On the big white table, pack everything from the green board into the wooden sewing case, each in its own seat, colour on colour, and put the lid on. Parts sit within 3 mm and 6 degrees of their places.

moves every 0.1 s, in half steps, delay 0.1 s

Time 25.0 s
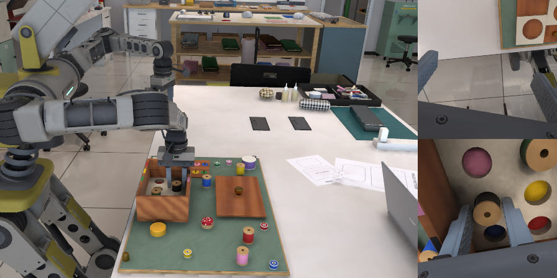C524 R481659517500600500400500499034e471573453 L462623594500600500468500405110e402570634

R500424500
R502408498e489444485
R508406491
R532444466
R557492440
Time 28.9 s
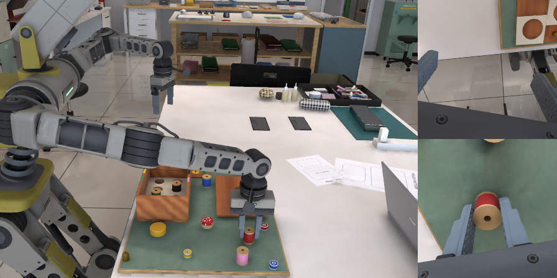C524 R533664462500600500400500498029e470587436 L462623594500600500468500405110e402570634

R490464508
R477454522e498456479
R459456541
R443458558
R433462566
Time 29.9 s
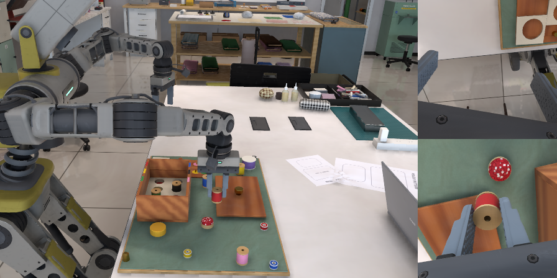C524 R510645485500600500400500499029e468569430 L462623594500600500468500405110e402570634

R428470571e501468533
R426482572
R423494574
R425502576
R425502576
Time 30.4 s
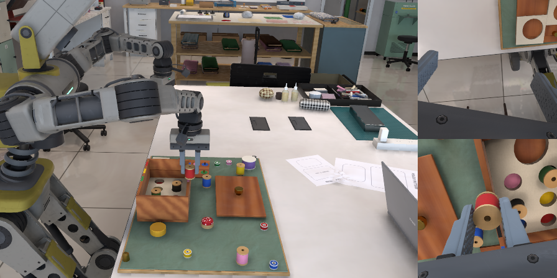C524 R490639504500600500400500499029e468562439 L462623594500600500468500405110e402570634

R425502574
R430502569
R441502559
R451500547
R467500532
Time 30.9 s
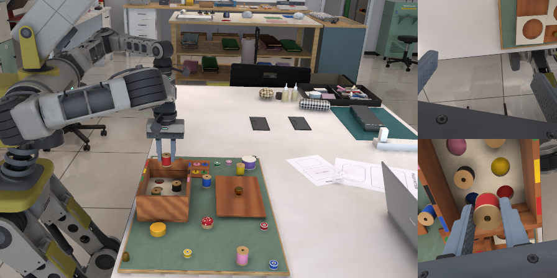C524 R471640523500600500400500499029e469561455 L462623594500600500468500405110e402570634

R479500520
R490500510
hold
hold
hold
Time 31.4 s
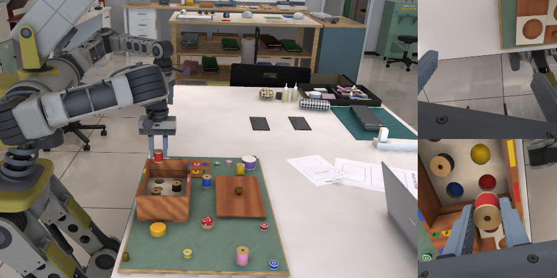C524 R465640528500600500400500499029e468561460 L462623594500600500468500405110e402570634

R502520500
R502544500e503520513
R500564500e505530517
R500570500e505534515
R500564500
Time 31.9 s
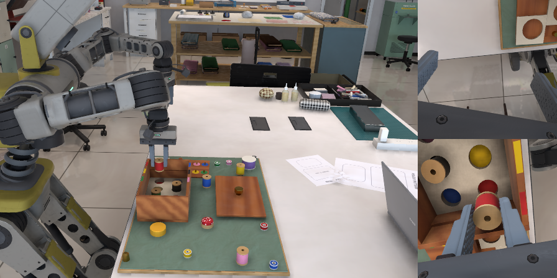C524 R465650528500600500400500499029e469565462 L462623594500600500468500405110e402570634

R500550500
R500534500
R500520500
hold
hold
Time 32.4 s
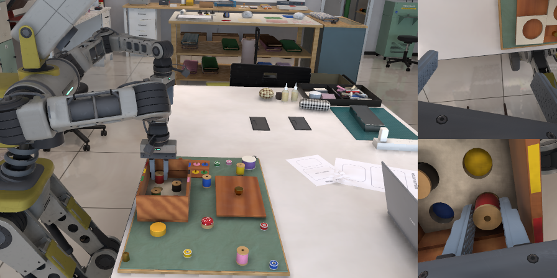C524 R465660528500600500400500499029e470572465 L462623594500600500468500405110e402570634

hold
hold
R500506500
R500510500
R500508500
R500504500500500500510
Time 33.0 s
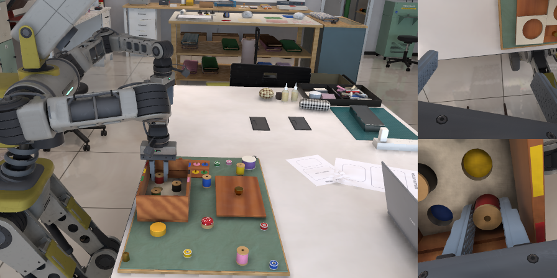C524 R465662528500600500400500499029e470572465 L462623594500600500468500405110e402570634

R500502500500500500505
hold
hold
R500496500
R500480500
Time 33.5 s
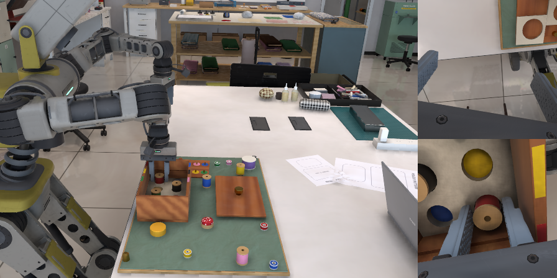C524 R466662528500600500400500499034e470573465 L462623594500600500468500405110e402570634

R500460500
R500440500
R501424496
R512420482
R528428463
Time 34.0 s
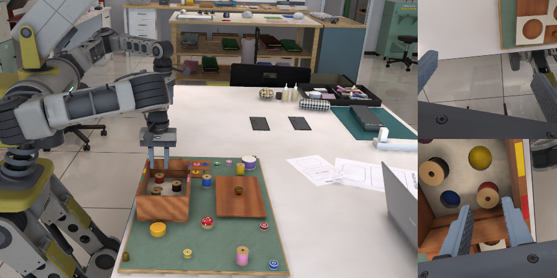C524 R466647528500600500400500499034e469566462 L462623594500600500468500405110e402570634

R546458438
R557490420
R563508411e496500420
R563508411500500500512
R563506411
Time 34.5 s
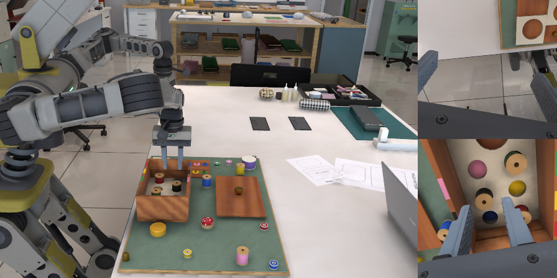C524 R480641509500600500400500499034e469561444 L462623594500600500468500405110e402570634

R565508411
R565508411
R563508411
R563510411
R563514413
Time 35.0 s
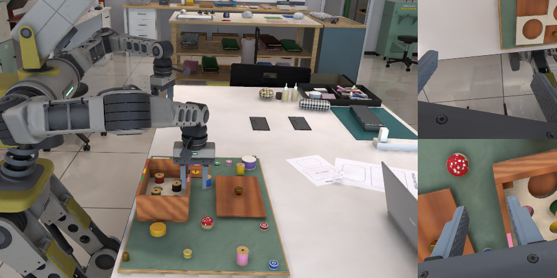C524 R497643485500600500400500499046e465564425 L462623594500600500468500405110e402570634

R563518413
R563522413e491518474
R563526413e495518483
R563526415
R560526416
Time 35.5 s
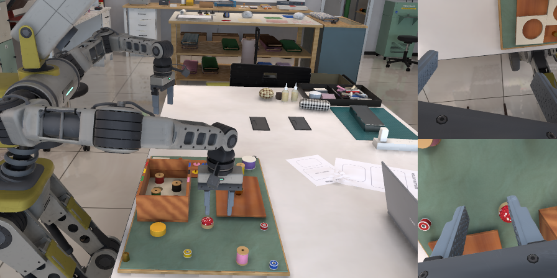C524 R514648461500600500400500499046e462570417 L462623594500600500468500405110e402570634

R557526422
R548522434
R540516447
R528510463
R517508477
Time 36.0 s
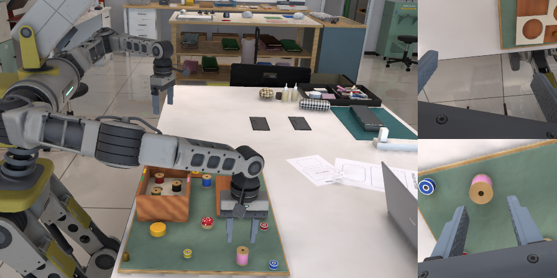C524 R527654443500600500400500499046e463577417 L462623594500600500468500405110e402570634

R508504489
hold
hold
R496512501
R494526501
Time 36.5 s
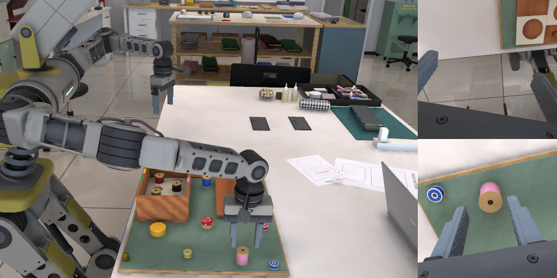C524 R529655441500600500400500499046e464579417 L462623594500600500468500405110e402570634

R496536501
R500536502
R500528500
R500516500
hold
